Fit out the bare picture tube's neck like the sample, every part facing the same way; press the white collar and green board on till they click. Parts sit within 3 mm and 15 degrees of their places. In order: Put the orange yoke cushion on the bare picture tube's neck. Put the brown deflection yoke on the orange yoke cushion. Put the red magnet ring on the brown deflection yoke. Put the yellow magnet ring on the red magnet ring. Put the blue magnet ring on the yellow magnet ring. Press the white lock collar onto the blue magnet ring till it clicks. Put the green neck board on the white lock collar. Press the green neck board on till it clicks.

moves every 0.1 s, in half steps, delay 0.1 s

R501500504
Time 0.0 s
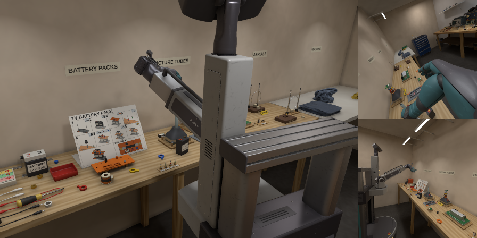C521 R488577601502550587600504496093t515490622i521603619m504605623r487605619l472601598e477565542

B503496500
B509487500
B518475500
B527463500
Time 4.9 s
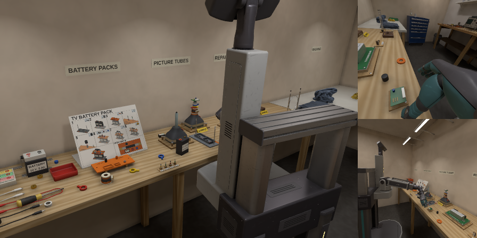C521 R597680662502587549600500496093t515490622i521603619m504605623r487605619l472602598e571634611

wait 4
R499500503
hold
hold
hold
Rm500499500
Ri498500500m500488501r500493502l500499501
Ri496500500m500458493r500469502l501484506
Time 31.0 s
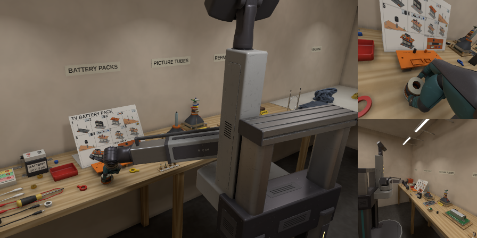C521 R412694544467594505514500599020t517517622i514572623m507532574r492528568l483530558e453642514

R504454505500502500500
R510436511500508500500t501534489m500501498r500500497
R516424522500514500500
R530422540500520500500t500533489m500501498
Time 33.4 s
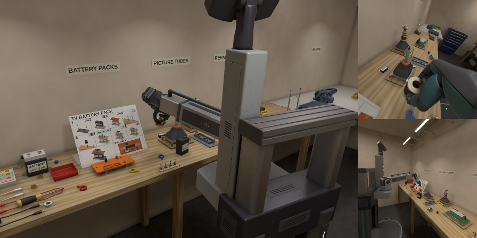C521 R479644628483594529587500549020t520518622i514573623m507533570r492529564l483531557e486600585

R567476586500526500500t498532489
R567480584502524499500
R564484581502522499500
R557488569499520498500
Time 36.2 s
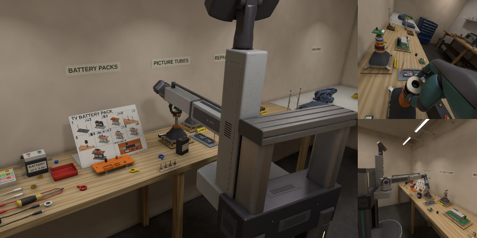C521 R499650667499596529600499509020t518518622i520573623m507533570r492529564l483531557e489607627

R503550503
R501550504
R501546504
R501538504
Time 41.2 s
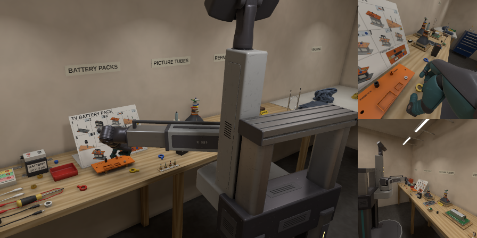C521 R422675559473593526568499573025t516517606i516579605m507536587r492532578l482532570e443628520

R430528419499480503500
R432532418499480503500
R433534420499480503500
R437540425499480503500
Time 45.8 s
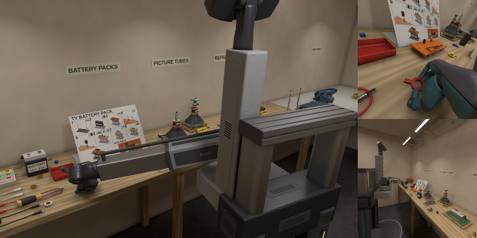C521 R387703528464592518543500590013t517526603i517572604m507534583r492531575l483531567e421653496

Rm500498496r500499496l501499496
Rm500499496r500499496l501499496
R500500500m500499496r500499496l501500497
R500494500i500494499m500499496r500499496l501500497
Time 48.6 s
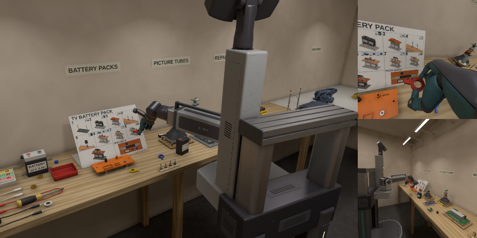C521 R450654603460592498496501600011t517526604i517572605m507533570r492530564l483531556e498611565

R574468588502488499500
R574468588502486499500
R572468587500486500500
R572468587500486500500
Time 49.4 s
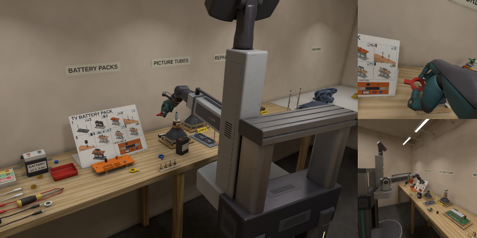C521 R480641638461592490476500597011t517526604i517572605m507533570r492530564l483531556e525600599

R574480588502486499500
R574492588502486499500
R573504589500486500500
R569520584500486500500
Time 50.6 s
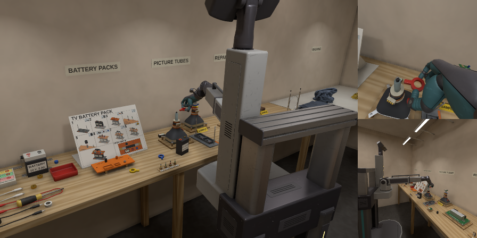C521 R510648674464591482455500589011t517526604i517572605m507533570r492530564l483531556e551605636

R500500500m500500504r499500501l501500504
Rt501503499m500500504r499500502
Rm500501504r499500502l501500504
hold
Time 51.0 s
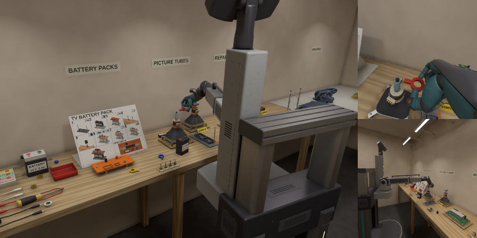C521 R510648674464591482455500590012t518526604i517572605m507533575r492529568l483531560e550605635

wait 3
R500500500
hold
R500502500
hold
hold
R492498496
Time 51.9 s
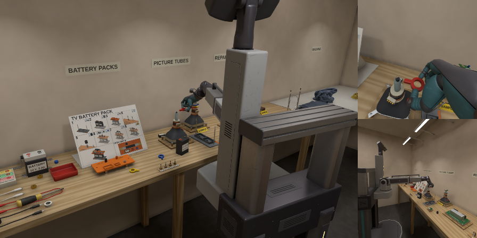C521 R510648674464591482455500590012t518526604i517572605m507533576r492529568l483531560e550605635

R484498491497498499500
R470498483
R463500479497498499500
R461500476498498501500
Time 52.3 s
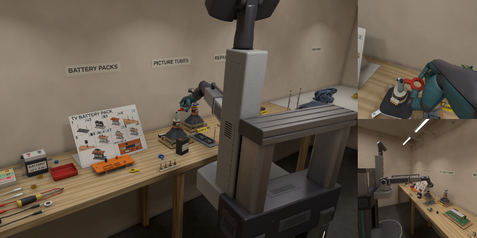C521 R506647671464591481455501589012t518526604i517572605m507533576r492529568l483531560e546605633

R462502478496498501500
R473508484
R481514490
R492516496t499503499m500500501r500500499l501500502
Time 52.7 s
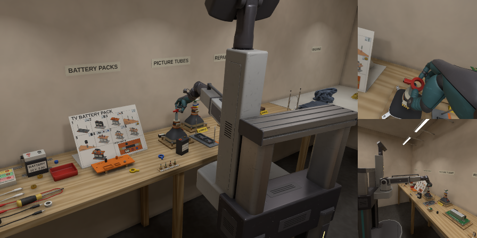C521 R499649667464591479454503589012t518526604i517572605m507533576r492529568l483531560e541606630

R498516501
R501520502
R501524502
R501534502
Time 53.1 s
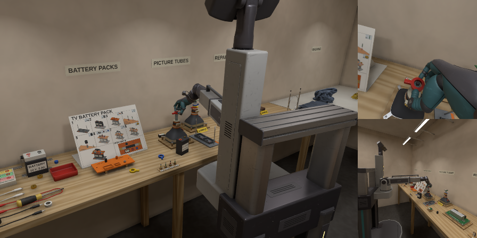C521 R498652666464591479454502589012t517526604i517573605m507533577r492530569l483530561e541609630

R500542500i501495499m500500499
R502542499i501496499
R502536499
R503526501i500495499l501501500
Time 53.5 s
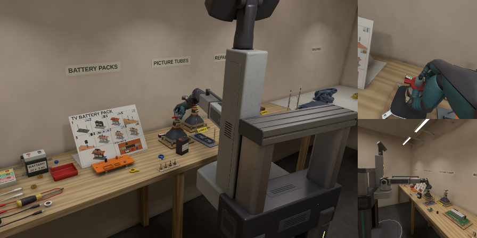C521 R498660666464591479454503589012t517526604i517573605m507533576r492530569l483530561e541616630

R501516502t500503499i500494498m500499498r500500497l501500499
Rt501504499i501493498m500499496r500500496l500500498
Rt500502500i501496499
Rm500500501r500500499l501500501
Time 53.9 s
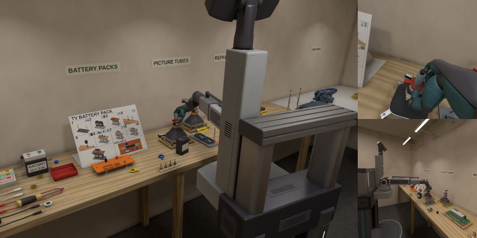C521 R498663666464591479454502589011t517526604i517572605m507533573r492529566l483531559e541618630

Rl501500503
Rm500501503r499500501
hold
Ri500497499m500500501
Rt500501500i500499500m500499500r500500499l501500500
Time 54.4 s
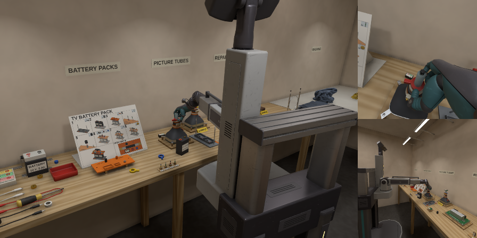C521 R498663666464591479454502589012t517526604i517572605m507533576r492529568l483530561e541618630

Rt500499500i500501500m500499499l500500499
Rm500500499
Rt500499500i500501500
Rt500499500i500501500
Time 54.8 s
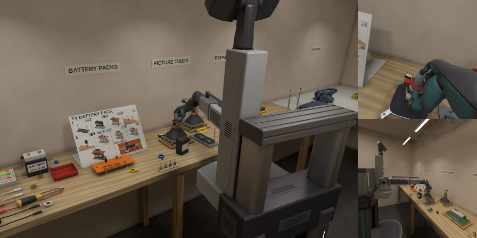C521 R498663666464591479454502589013t517525604i517574605m507533575r492529567l482530560e541618630

Rt500497501i500503500
Rt499493502i499506501m500501504r500500503l501500502
Rm500502508r500501504l500501505
Ri499502500m500502508r500502505l500501505
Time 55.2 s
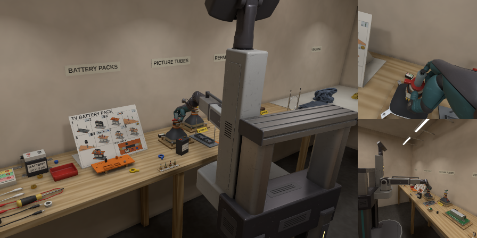C521 R498663666464591479454502589022t516519606i517579606m507534579r492530570l482530562e541618630

Rm500502507r499502505
Rl500501502
Rm500501503l500501502
Rr500500503l500501506
Rr500500503l500500505
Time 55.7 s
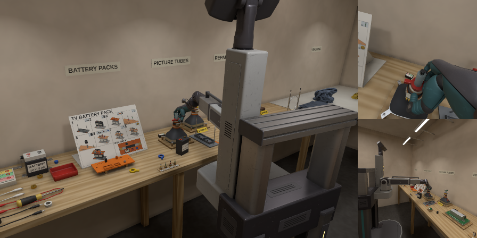C521 R498663666464591479454502589024t516518606i516579605m507536586r491532575l482532566e541618630

Rt500497501i500501502r500500501l500501504
Rt499495503i499503505r500500501
hold
hold
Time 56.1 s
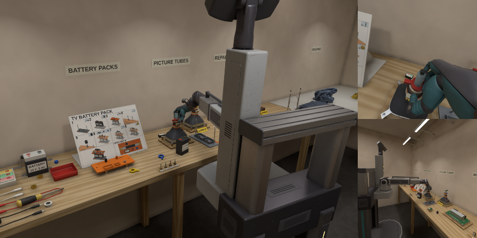C521 R498663666464591479454502589029t516514608i515581609m507536586r491532578l481532570e541618630

hold
R500502500
R501506502
R501508502
R501506502
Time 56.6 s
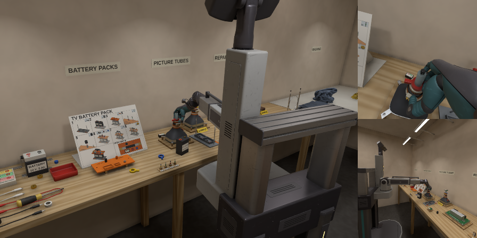C521 R498664666464591479454502589031t515513609i515582610m507536586r491532579l481533571e541619630

hold
Rm499501501
hold
Rm499501502
Rm500501502
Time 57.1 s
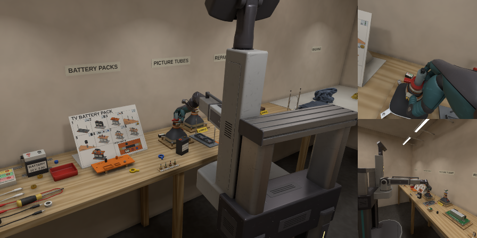C521 R499664666464591479454502589031t515513609i515582610m506536586r491532579l481533571e541619630

hold
Rt500501498i500499497
R499504503t501505497i501496495m500500501
R498506501t501505497i501495495
R498508501t501505498i501495498
R497510499t501504498i500501500
Rt501504498
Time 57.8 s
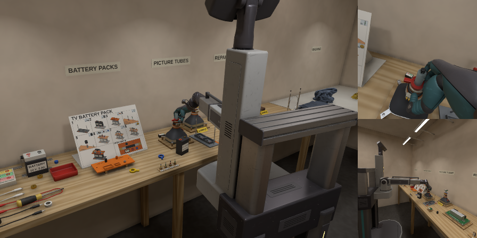C521 R498665667464591479454502589023t516519606i516578606m506535584r491532579l481533571e541619630

R497508499t501504498
Rt501505499
Rt501505500
Rt500501500i500498500m500501503r500499499l501500500
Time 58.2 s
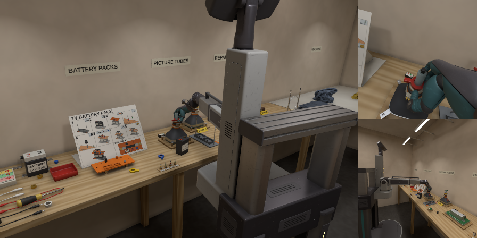C521 R498665667464591479454502589019t517523604i516580606m506536583r491532579l481533571e540619630

Rt500504499i501495499m500500501r500499497l501499498
Rt500506498i501492498m500498496r500499496l502499496
R497508499498498501500m500498496r500499496
R498506501498496501500t501507498i501493498m500499496r500499496l502499496
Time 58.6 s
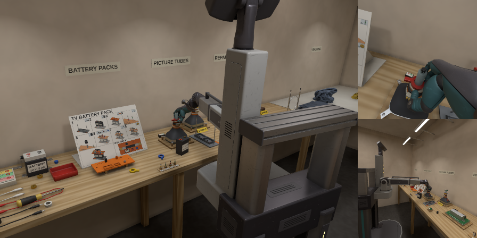C521 R498665666464591479453502588017t517524604i516578605m506534580r491531576l483531567e540619631

R498504501500494500500m501499496r500499496l501499496
R498504501500492500500m501499496r500499496l501499496
R498504501500490500500m500499496r500499496l501500496
R498504501500490500500m500499496r500499496l501500496
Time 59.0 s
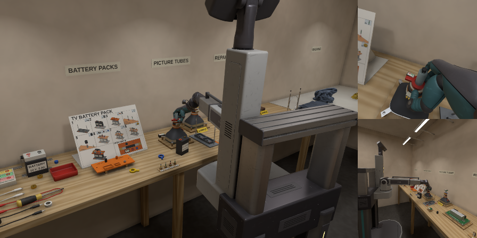C521 R498665666466591477448503586017t518524604i516577605m507533575r492529571l483530562e541620632

R498504501500490500500m500499496r500499496
R501504502499490498500m500500496r500499496l500500498
R501504502499490498500r500500496l500500498
R499504503500490500500
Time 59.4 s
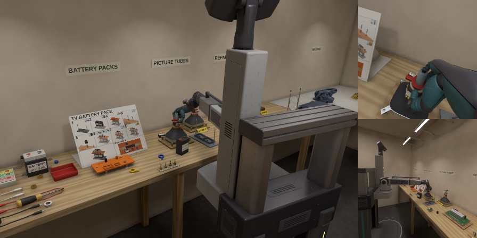C521 R498665666468591474443503582016t518524604i516577605m507533570r492528567l483530558e541619635

R498502501500490500500t499507498r500500497l500501499
R499502503500490500500
R499502503500490500500r500500497
R499504503500490500500
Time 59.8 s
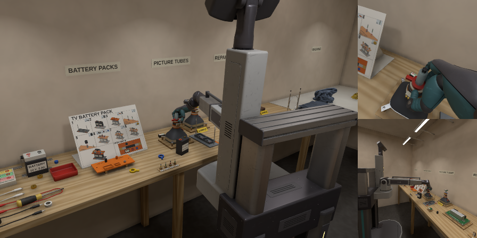C521 R498665666470591472437503578016t518524604i516577605m507533570r492528565l483531556e542619637

R498504501500492500500
R500502500500494500500
hold
R499502503
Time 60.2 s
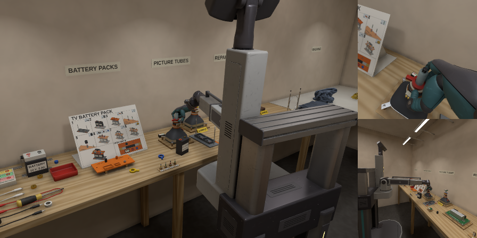C521 R498665666471591471434503575016t518524604i516577605m507533570r492528564l483531556e542619638

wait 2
R500502500500498500500
R500502500500496500500
R499502503500494500500
R499502503500492500500
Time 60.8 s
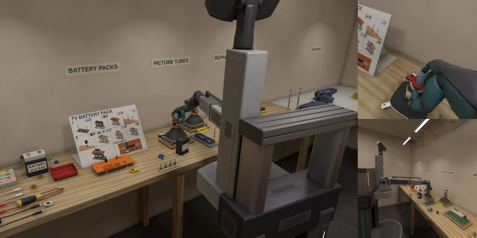C521 R498665666471591470433503574016t517524604i516577605m507533570r492528564l483531556e542619639

R501502502500490500500
R501502502500490500500
R499502503500492500500
R498502501500492500500
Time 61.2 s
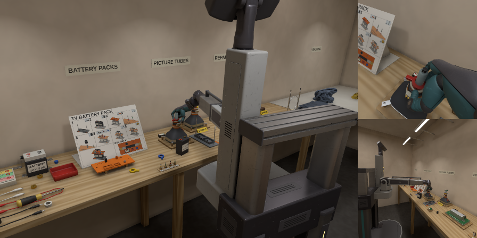C521 R498665666474591469428503569016t518524604i516577605m507533570r492528564l483531556e542619641

R500502500498490501500
R501502502498490501500
R499502503500494500500
R499502503500496500500
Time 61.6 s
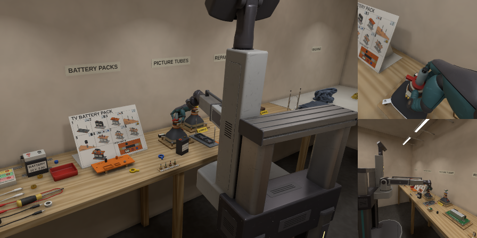C521 R498665666475591466424503565016t518524604i516577605m507533570r492528564l483531556e542619644

hold
hold
hold
Rt500504499i501497499r500500499
Rt500499500i500499500r499500500
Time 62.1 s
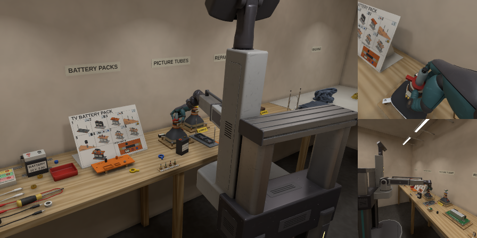C521 R498665666476591466423503564016t517524604i516577605m507533570r492528564l483531556e542620644

Ri500501500r499500500
R500502500r500500499
Rt500499501i500501501r500500499
Ri499502502
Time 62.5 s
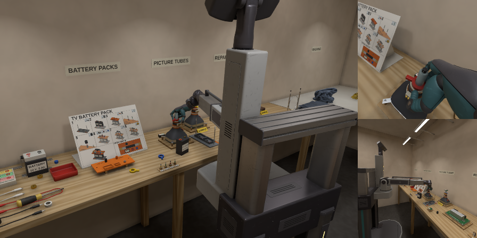C521 R498665666476591466423503564018t518523604i516579605m507533570r492528565l483531556e542620644

Rt499497501i499503504
Ri499502503
Ri500499500
Ri501498497
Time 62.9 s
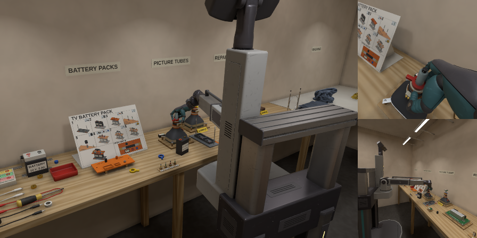C521 R498665666476591466423503564022t517520605i515581608m507533570r492528565l483531556e542620644

Ri501498496
hold
hold
R501498502
R501494502
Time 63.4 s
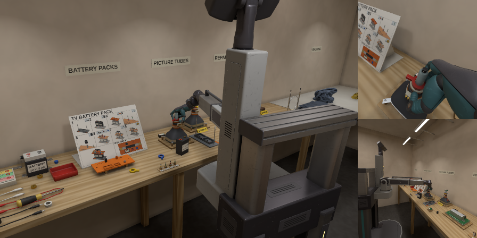C521 R498665666476591466423503564021t517520605i516579605m507533570r492528565l483531556e542620644

R503490501t500499500m500500503r500500502l500500502
R503490501t500497501m500501508r500501505l500500504
R503492501m500502509r500501505l500500507
R501494502i500500501m500503509l500501509
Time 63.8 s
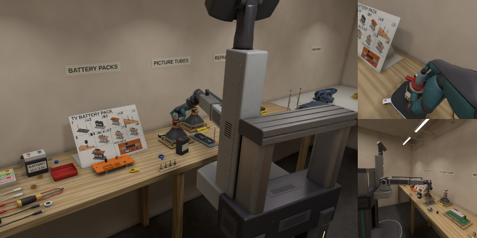C521 R499664666476591466423503564023t517518606i516579605m507533576r492529568l483531559e542618644

Rm500502508r500502505l500500505
Rm499501506r499502505
Rm499501504r500501503l500501502
Rr500501503l500501502
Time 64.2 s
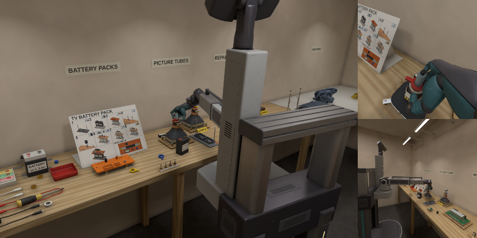C521 R499663666476591466423503564025t517517607i516579605m506536585r491531575l482531566e542618644

Rl500501502
Rr500500502l500501504
Rt500503499i500497500
Rt500505498i500495500l500500503
hold
Rt500504499i500495500
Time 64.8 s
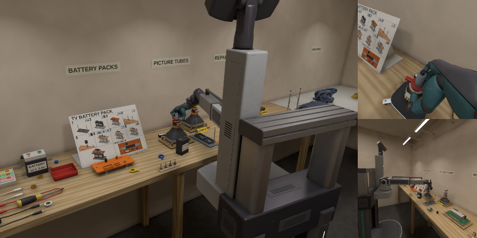C521 R499663666476591466423503564020t517521605i517576606m506536586r492531578l482532570e542618644

Rt501504499i501495500
Rt500504499i500499499
Ri500500499
Rt500503500
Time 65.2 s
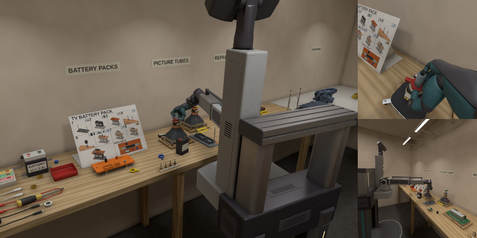C521 R499663666476591466423503564015t517525604i517574606m506536586r492531578l482532571e542618644

Rt500499500i500497499
Rt500501499i501493498m501499498r500499497l501500498
Rt500504498i501491497m501498496r500499496l502499496
Rm500498496r500499496
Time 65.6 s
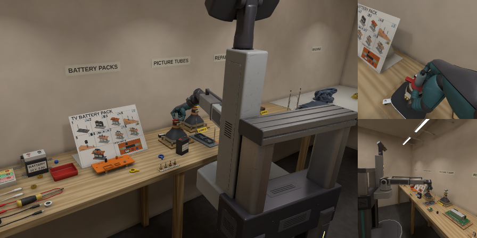C521 R498663666476591466423503564014t517525604i517572605m506536585r492531577l482532569e542618644

Rt500505499m500498496r500499496l502499496
Ri501493498m500498496r500499496l501499496
Rm500499496r500499496l501499496
Rt501505498m500499496r500499496l501499496
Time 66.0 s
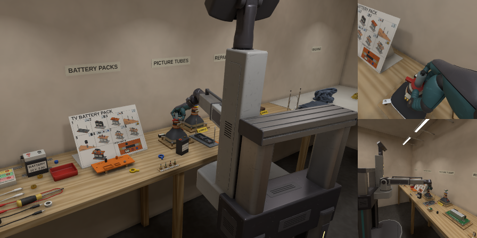C521 R498663666476591466423503564012t517526604i517572605m507533580r492530572l483530564e542618644

Rm500499496r500499496l501500497
Rm500499496r500499496l501500497
R503500501500502500500m500499496r500499496
R503500501500506500500
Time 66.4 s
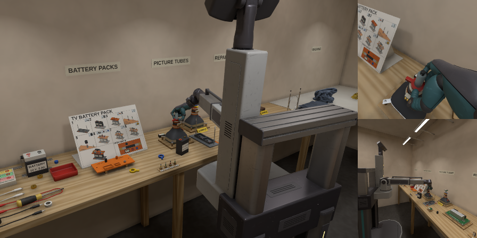C521 R498663666476591466423503564011t518526604i517572605m507532575r492528568l484530559e542618644

R502500499500508500500m500500497r500500497l500501499
R502500499500508500500
R502500499500510500500
R502500499501510502500t499505499m500501498r499500497l500501500
